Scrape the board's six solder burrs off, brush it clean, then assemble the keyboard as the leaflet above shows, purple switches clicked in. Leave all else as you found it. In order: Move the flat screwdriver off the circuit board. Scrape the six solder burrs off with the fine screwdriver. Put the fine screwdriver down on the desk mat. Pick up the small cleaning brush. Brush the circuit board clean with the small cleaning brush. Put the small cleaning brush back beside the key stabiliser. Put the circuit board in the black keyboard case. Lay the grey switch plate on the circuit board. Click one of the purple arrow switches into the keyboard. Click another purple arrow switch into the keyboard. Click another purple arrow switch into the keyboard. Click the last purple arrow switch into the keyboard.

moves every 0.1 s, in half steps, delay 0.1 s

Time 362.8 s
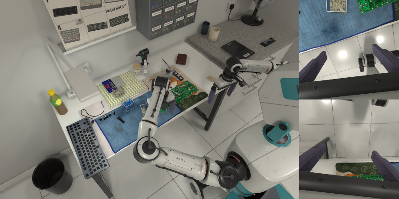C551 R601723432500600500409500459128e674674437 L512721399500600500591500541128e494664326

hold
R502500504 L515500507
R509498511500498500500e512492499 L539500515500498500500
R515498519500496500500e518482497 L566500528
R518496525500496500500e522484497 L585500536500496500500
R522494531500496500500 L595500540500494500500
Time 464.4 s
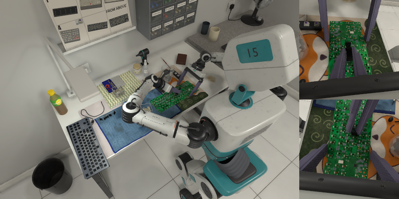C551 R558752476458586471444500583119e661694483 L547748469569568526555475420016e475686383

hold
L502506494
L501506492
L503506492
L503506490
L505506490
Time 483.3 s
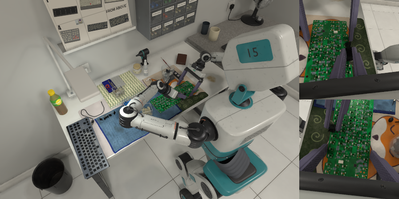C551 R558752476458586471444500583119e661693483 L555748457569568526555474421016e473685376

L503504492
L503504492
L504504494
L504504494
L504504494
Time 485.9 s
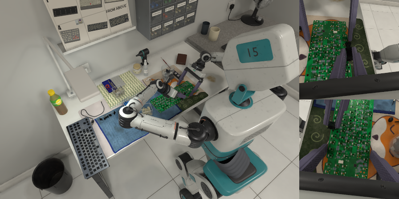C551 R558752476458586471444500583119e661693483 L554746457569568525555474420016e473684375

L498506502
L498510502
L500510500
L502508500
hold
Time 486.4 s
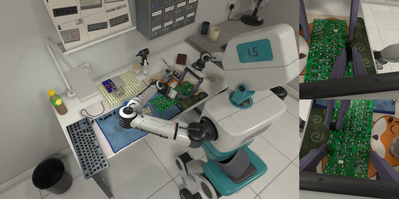C551 R558752476458586471444500583119e661693483 L554748457569568525555474421016e473685376

hold
L502504498
L502504496
L504504494
L503504492
L504504494
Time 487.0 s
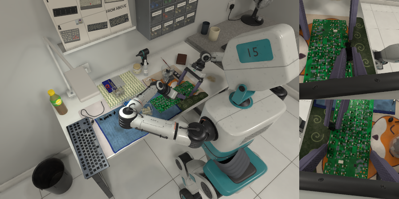C551 R558752476458586471444500583119e661693483 L554748456569568526555474420016e473685375

L504504494
L504504494
L504504494
L504504494
L506504494
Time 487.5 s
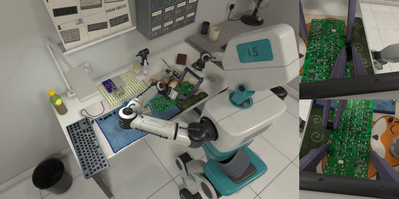C551 R558752476458586471444500583119e661693483 L555748455569568526555474421016e472685375

L506504494
L504504494
L504504494
L504504494e500494500
L504504494e500496500
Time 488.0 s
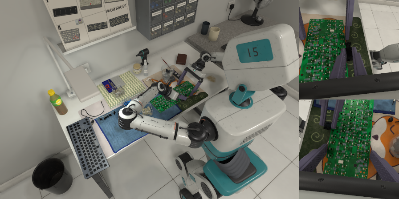C551 R558752476458586471444500583119e661693483 L556748454569568525555474421016e472685374

L504500496e500496498
L502498496
L502494498
L502484498
L502478498
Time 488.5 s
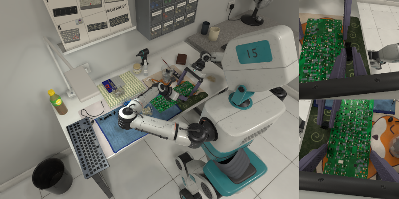C551 R558752476458586471444500583119e661694483 L556747453569568525555474421016e472684374

L502486498
hold
L500500500
hold
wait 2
L479488491502508504500
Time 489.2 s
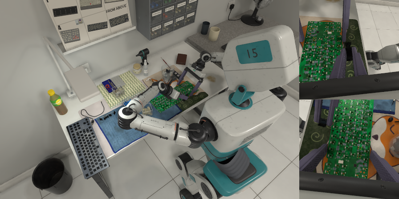C551 R558752476458586471444500583119e661693483 L557745453569568525555474421016e472683373

L455474483505518510500
L432466474507528516500e494480472
L418464467507534522500
L407466464510538523500
L401472463510540523500
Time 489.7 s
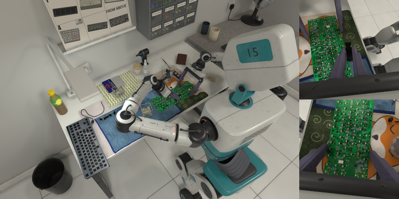C551 R558752476458586471444500583119e661693483 L540737446564576515538486409016e471679367

L399476463508540524500e499484480
L399480463508540526500e501478486
L397486463508540526500e501482488
L395490463510540525500
L393496463510542525500
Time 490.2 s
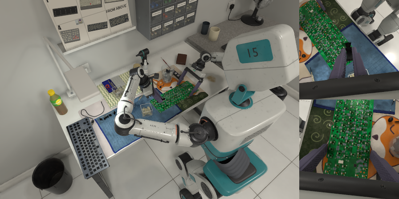C551 R558752476458586471444500583119e661693483 L515731437550587502506498400016e471676361

L393502463510542525500
L393508463510540525500
L391514465510540527500e499500478
L394518467508540528500e500496472
L394522467510540525500
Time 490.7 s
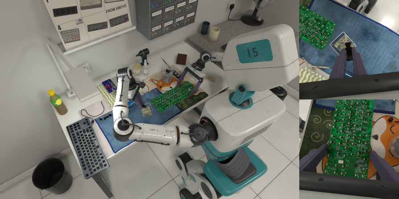C551 R558752476458586471444500583119e661693483 L483732425525597496464505407016e470676355

L396528467510540525500
L400536469508538524500
L412546474507534522500
L428554479507526518500
L457556489505516512500
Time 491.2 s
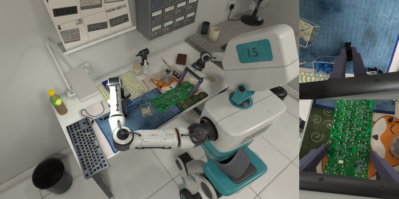C551 R558752476458586471444500583119e661693483 L456742417504600498433501426016e470680346

L484552497
L496538500
L500524500
L502512500
hold
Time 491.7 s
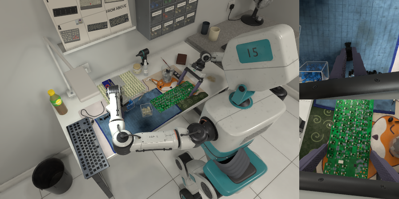C551 R558752476458586471444500583119e661693483 L453753416500600500430500429016e470683343

hold
L500500500500500500511
hold
hold
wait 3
L500478500e500490502
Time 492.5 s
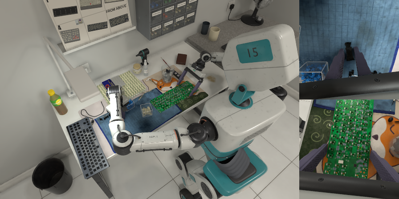C551 R558752476458586471444500583119e661693483 L453753416500600500430500429027e470683343

L498454500e502482498
L500440502
L500440500
L500448500
L500460500
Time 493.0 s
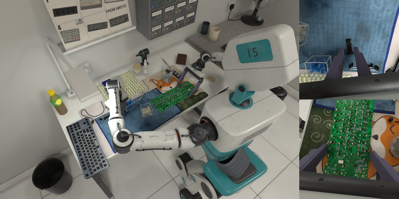C551 R558752476458586471444500583119e661693483 L452741416500600500430500429027e470680343

L500478502
hold
hold
hold
hold
R500500500500500498500 L510480503500496498540
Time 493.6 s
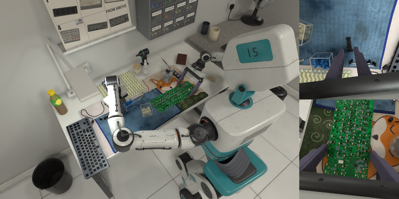C551 R558752476458586471444500583119e661693483 L453736416500600500430500429027e470678344

R500498500 L525462512500488494540
R500496500502500498500 L554468528499474488540
R500494500502500498500 L583484541499460482540
R498494498 L595494546497454478540e500490532
R498492498500500498500 L595498548496454476540e502486528
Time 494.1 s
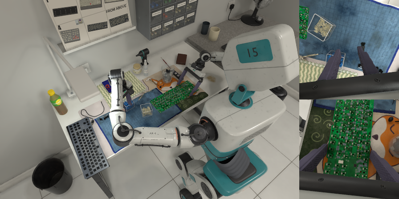C551 R558752476459587472444500583119e660692484 L464730422509600500445505417046e470676349

R500492500502500498500 L595502548498454476540
R500494500502500498500 L597504548498452476540
R500494500 L596510550498452476521
R500494500500500498500 L596514550498454476500
R500494500502500498500 L596518552498454476500e501500516
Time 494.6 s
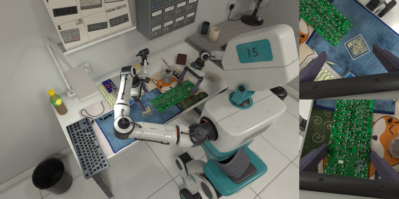C551 R558750476461588473444501583119e659691484 L494731437531595508494510401128e470675356

R500494500 L594522552499452478500
R500494500502500498500 L594524552501452478500
R498494500 L592528550501454478500
R500494500500500498500 L581532547501458478500
R500494500500500498500 L571532541499462480500e501510520
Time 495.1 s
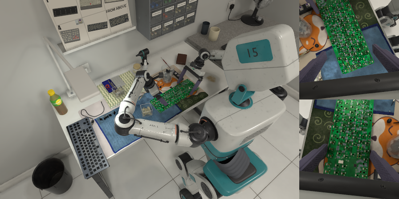C551 R558749476463589474444500583119e658689484 L520738451543587523539505408128e470677362

R500494500502500498500 L552528531499472486500e503502520
R500496500 L533524520501484492500
L515514511502492496500
hold
hold
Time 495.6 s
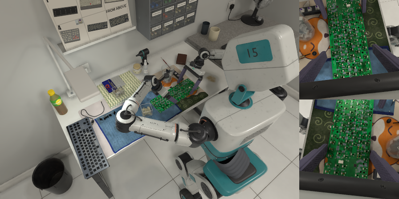C551 R558748476464590475444500583119e657688484 L530744457546583531556499417128e471679367

hold
hold
L500512500
L500522500502500500500
L500524500
L500520500
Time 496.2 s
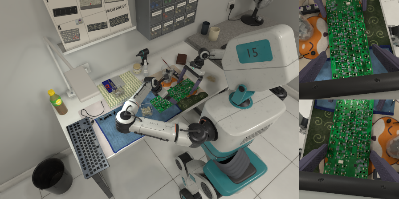C551 R558748476464590475444500583119e657688484 L530746457546583531556500417128e471680367

L500516502
L500514502
L500514500
L500512500
hold
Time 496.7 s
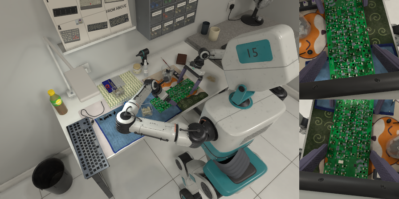C551 R558748476464590475444500583119e657688484 L530751457546583532556500417128e471682367

L500502500
hold
hold
L500500500500500500477
hold
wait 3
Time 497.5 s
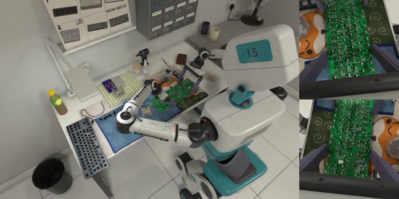C551 R558748476464590475444500583119e657688484 L530752457546583531556500417119e471682367

hold
hold
hold
R500500498500500500510
hold
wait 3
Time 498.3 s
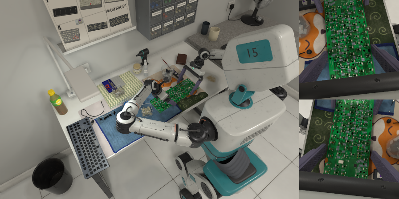C551 R558748476464590475444500583128e657688484 L530752457546583531556500417119e471682367

hold
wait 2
R511486509
R525472518 L500498500
R550470535
R571476549 L500498500
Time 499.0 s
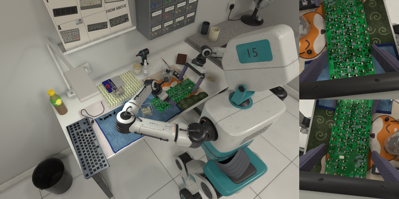C551 R562744478464590475444500583128e659687484 L530751457546583531556500417119e471682368

R576478551
R569480547 L500498500
R553484537 L500498500
R536490524
R519496511 L500498500
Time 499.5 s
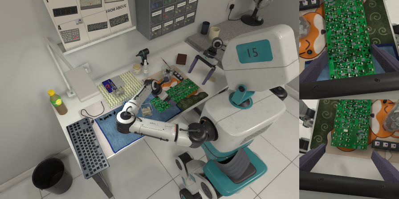C551 R580738491463590475444500583128e674686481 L530751457546583531556500417119e471682368

hold
hold
hold
R504494502504498506500e516490495 L500472500
R508484503507496512500 L502444500
R512476505509494519500 L506418500496496494500
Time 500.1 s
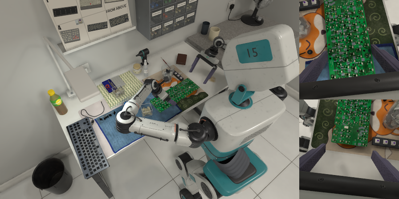C551 R581738492462589476443498582128e677685481 L530749457546583531556500417119e471681367

R515472507512494525500 L510406499491490487500e504468498
R518468507514494527500 L518414499484482477500
R518464507516492529500 L526432498480478469500
R516464507514492529500 L528448500480476465500
R516464507514492529500 L528456500478474465500
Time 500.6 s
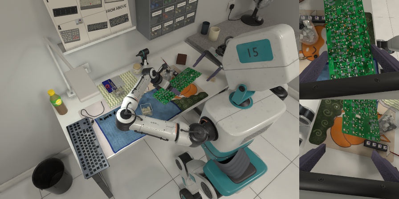C551 R586729494443581484442474577128e692687474 L534727457555578529565481426119e471675367

R514464505514492529500 L526458500478474465500
R512462501514492529500 L526460500478474465500
R506462500514492529500 L526462500478474465500
R500462496514492529500 L526460500478476465500e497502486
R493462492514492529500 L524460500480476465500e497502484
